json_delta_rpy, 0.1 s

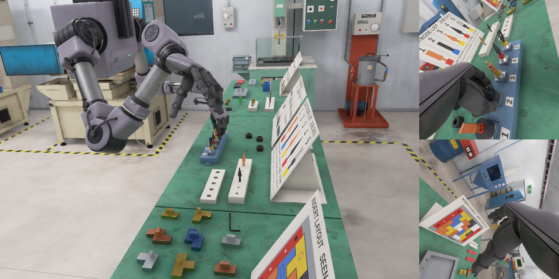R 483 -505 443, 2 -58 -82, 96 -23 19, 96, tips 15 -12 123, 26 105 124, 5 106 125, -16 106 122, -40 102 103. L 371 333 67, 0 1 -100, -64 77 1, 25, tips 15 -29 124, 23 -70 125, 5 -67 124, -11 -40 63, -27 -38 57. Base. Camera 670 -1210 666, -20 90 -38, 98 19 -6

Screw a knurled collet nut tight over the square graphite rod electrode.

{"left": {"position": {"x": 0.4, "y": 0.4, "z": 0.5}, "rotation": {"roll": 0.0, "pitch": 0.0, "yaw": -5.5}, "grip": 0.10, "thumb": {"thumb_x": -0.6, "thumb_y": 5.5, "thumb_z": 1.6}, "index": {"index_x": 0.5, "index_y": -3.7, "index_z": 1.4}, "middle": {"middle_x": 0.0, "middle_y": -2.5, "middle_z": 1.8}}}
